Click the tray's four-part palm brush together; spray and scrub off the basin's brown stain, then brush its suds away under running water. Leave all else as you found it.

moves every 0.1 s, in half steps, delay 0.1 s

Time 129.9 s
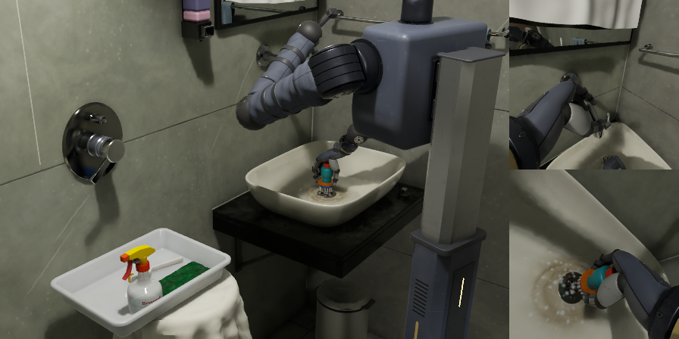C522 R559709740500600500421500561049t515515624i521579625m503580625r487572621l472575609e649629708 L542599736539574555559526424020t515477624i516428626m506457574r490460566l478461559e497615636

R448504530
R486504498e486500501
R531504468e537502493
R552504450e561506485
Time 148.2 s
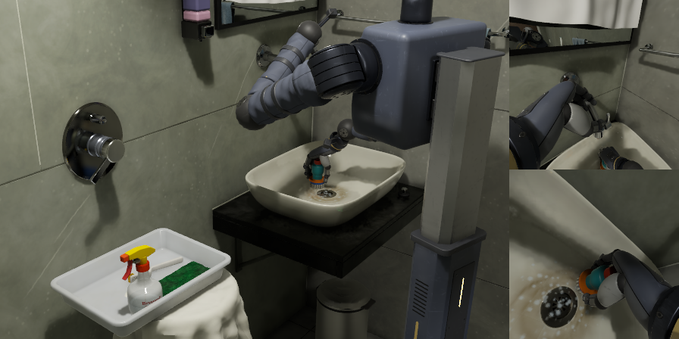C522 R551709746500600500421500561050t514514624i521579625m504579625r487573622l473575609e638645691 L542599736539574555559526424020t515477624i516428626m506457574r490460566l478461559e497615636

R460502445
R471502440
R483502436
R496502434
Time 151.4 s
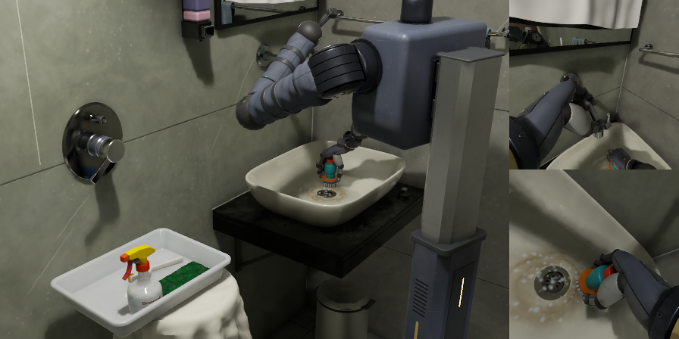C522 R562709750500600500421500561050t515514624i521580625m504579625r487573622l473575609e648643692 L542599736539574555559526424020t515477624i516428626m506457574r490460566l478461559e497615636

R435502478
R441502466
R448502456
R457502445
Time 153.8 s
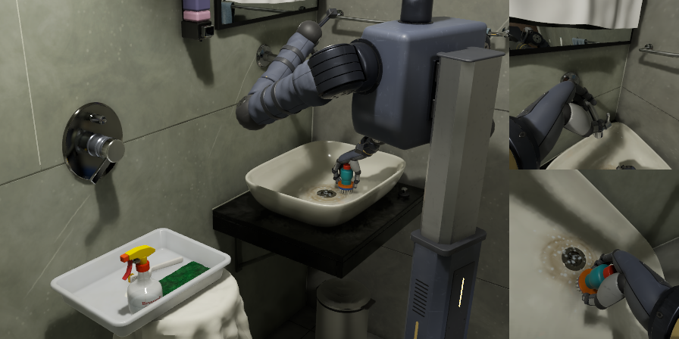C522 R576709738500600500421500561051t515514624i520580625m505579625r487573622l473575609e665641686 L542599736539574555559526424020t515477624i516428626m506457574r490460566l478461559e497615636

R462502557e448498533
R450502546
R442502532
R435502515
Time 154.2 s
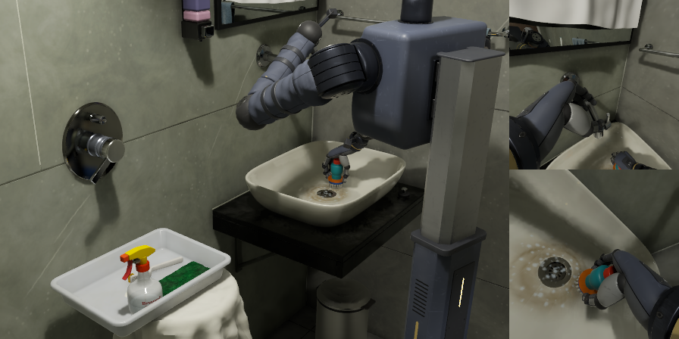C522 R567709749500600499421500561051t515514624i520580625m505579625r487573622l473575609e654640693 L542599736539574555559526424020t515477624i516428626m506457574r490460566l478461559e497615636

R432502502
R432502485
R436502473
R445502461
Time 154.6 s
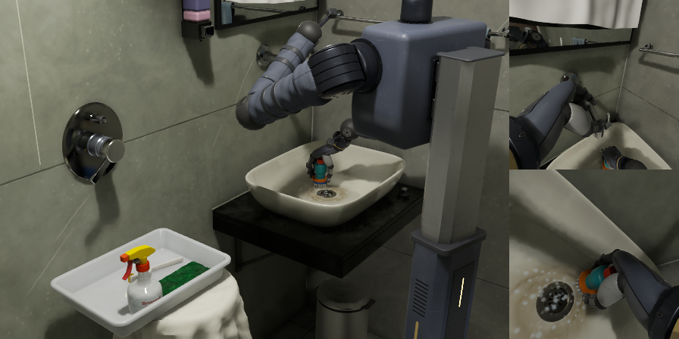C522 R553709748500600500421500561051t515514624i520580625m505579625r487573622l473575609e641642694 L542599736539574555559526424020t515477624i516428626m506457574r490460566l478461559e497615636

R453502453
R463502443
R473502436
R488502432
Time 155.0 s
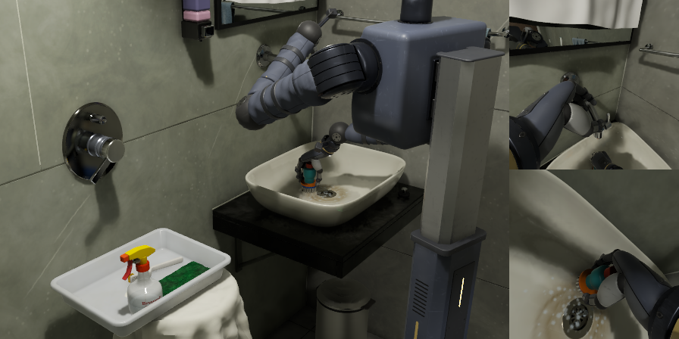C522 R544709739500600500421500561051t515514624i520580625m505579625r487573622l473575609e634645690 L542599736539574555559526424020t515477624i516428626m506457574r490460566l478461559e497615636

R501502430
R518502433
R530502436
R546502447
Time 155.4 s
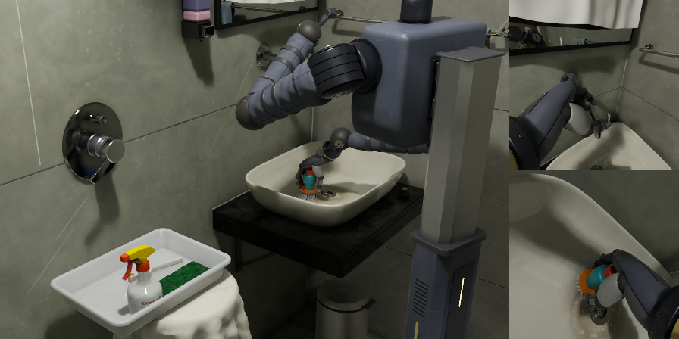C522 R545709723500600500421500561051t514514624i520580625m505579625r487573622l473575609e638650682 L542599736539574555559526424020t515477624i516428626m506457574r490460566l478461559e497615636

R555504457
R563504471i500485498m500492499
R569502487
R573502501
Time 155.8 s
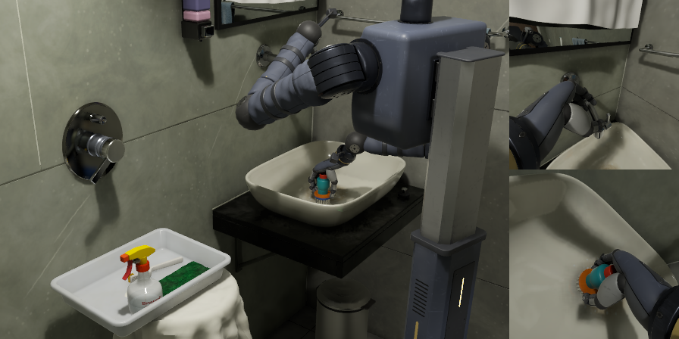C522 R554709716500600500421500561051t515514624i520580625m505579625r487573622l473575609e650651676 L542599736539574555559526424020t515477624i516428626m506457574r490460566l478461559e497615636

R571504515e564476510
R564504530e556472519
R559502541e545472521
R552502551e534472527
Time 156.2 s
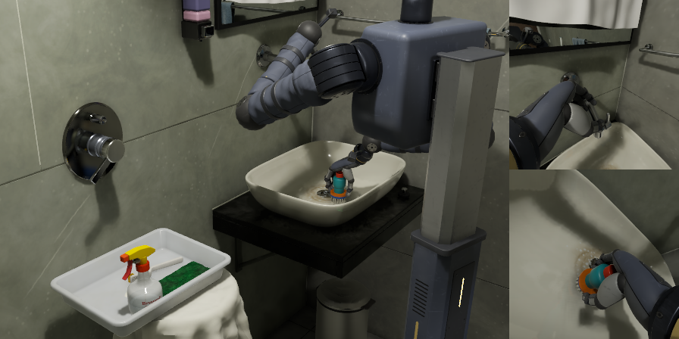C522 R570709719500600500421500561051t515515624i521580625m504580625r487573622l473575609e663646677 L542599736539574555559526424020t515477624i516428626m506457574r490460566l478461559e497615636

R541502559e522474534
R527502567e507478537
R515502571e494482539
R500502572e479486540
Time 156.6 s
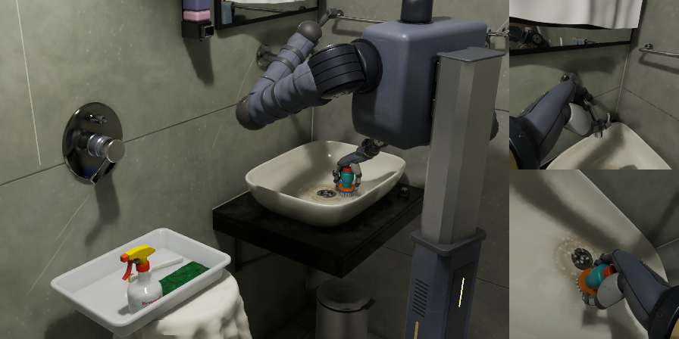C522 R577709730500600500421500561051t515515624i521580625m504579625r487573622l473575609e667641684 L542599736539574555559526424020t515477624i516428626m506457574r490460566l478461559e497615636

R488502568
R475502558
R471502546
R479502525
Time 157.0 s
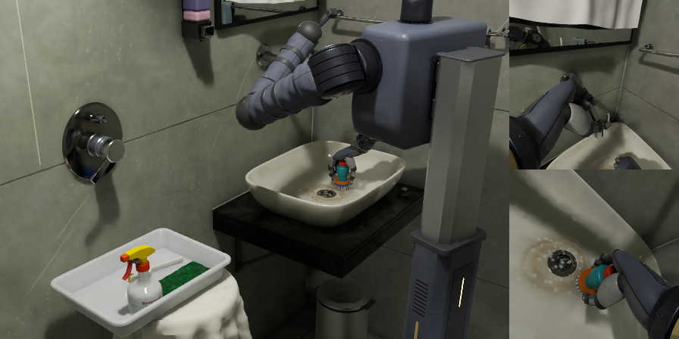C522 R573709745500600500421500561051t515515624i521580625m504579625r487573622l473575609e660639692 L542599736539574555559526424020t515477624i516428626m506457574r490460566l478461559e497615636

hold
hold
hold
R477502509
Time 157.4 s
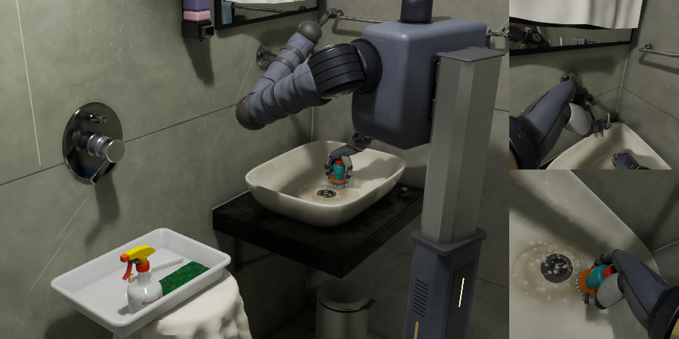C522 R571709747500600500421500561051t515515624i521580625m504579625r487573622l473575609e657639694 L542599736539574555559526424020t515477624i516428626m506457574r490460566l478461559e497615636

R451502518
R434502511
R428502496
R428502476
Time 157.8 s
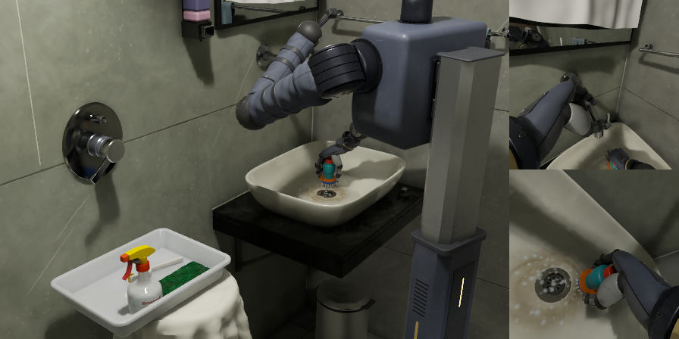C522 R561709749500600500421500561050t515514624i521580625m504579625r487573622l473575609e648640695 L542599736539574555559526424020t515477624i516428626m506457574r490460566l478461559e497615636

R435502461
R447502447
R460502435
R480502428
